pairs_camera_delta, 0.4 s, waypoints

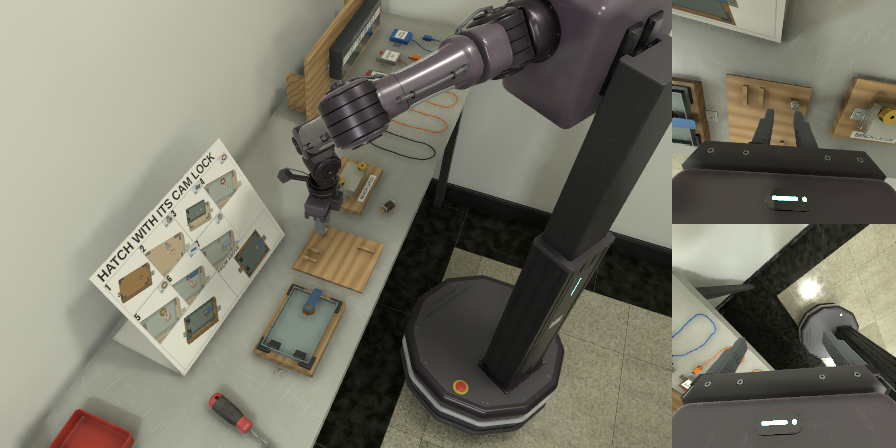R 596 -529 1709, -1 63 78, 60 63 -50, 110. L -31 -1 1413, 0 63 77, 32 -73 60, 28. Base. Camera 2025, 1 -63 -78

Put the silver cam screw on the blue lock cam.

R: position x=+0 y=+0 z=+0 | L: position x=+3 y=-3 z=+25 rotation rx=+0.4 ry=-7.0 rz=-8.8 | base forward=+0 left=+0 turn_left=+0.0
